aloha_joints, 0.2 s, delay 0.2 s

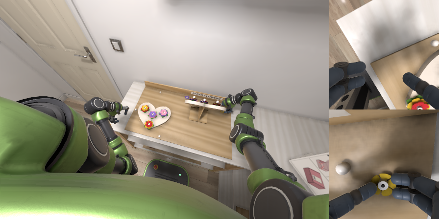R joints 15 41 43 39 -95 75, 674 -311 11, 0 0 -100, -1 -100 0, 20, tips 0 -19 129, 12 18 131, -12 18 131. L joints 46 -6 128 41 -106 121, 355 406 111, 0 0 -100, 86 -50 0, 53, tips 0 36 133, 12 -34 134, -12 -35 135. Torso joints 621. Base. Camera 99 19 811, 49 14 -86, 28 -96 0
[0.809, -0.113, 2.242, 0.712, -1.850, 2.108, 0.42, 0.000, 0.036, 0.133, 0.012, -0.034, 0.134, -0.012, -0.035, 0.135, 0.265, 0.722, 0.753, 0.673, -1.660, 1.311, 0.16, 0.000, -0.019, 0.129, 0.012, 0.018, 0.131, -0.012, 0.018, 0.131, 0.621, 0.000, 0.000, 0.000]

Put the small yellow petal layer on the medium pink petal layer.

[0.810, -0.113, 2.242, 0.712, -1.851, 2.108, 0.43, 0.000, 0.036, 0.133, 0.012, -0.035, 0.134, -0.012, -0.035, 0.135, 0.252, 0.691, 0.902, 0.684, -1.743, 1.395, 0.04, 0.000, -0.016, 0.128, 0.012, 0.015, 0.130, -0.012, 0.016, 0.130, 0.621, 0.000, 0.000, 0.000]
